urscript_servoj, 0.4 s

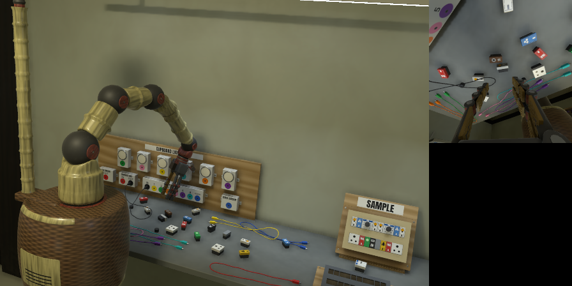R joints 10 45 37 55 11 65 -160, 634 -57 141, -33 24 -91, -60 -80 0, 60. Torso joints 433. Base. Camera -1093 -902 968, 91 32 -27, 35 -93 8
servoj([0.1773, 0.7800, 0.6541, 0.9524, 0.1992, 1.1343, -2.7977])
rq_move(140)
set_torso([0.433])
set_base([0.000, 0.000, 0.0000])

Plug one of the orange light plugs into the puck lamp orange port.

servoj([0.1724, 0.8609, 0.6378, 0.9009, 0.1493, 1.1402, -2.8854])
set_base([0.000, 0.000, 0.0001])
